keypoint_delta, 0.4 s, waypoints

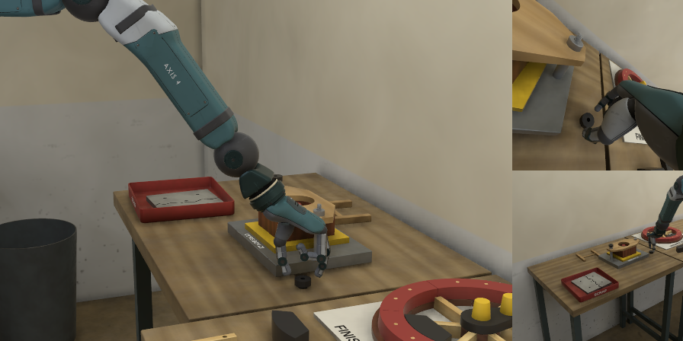R 81 476 1179, 0 100 0, 99 0 -11, 25, tips 15 19 124, 15 74 125, 6 44 75. Base. Camera 1361, 0 24 97, 100 0 0

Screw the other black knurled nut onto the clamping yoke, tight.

R499518500504501499495501501t500500500i500500500m500500500 B500500500
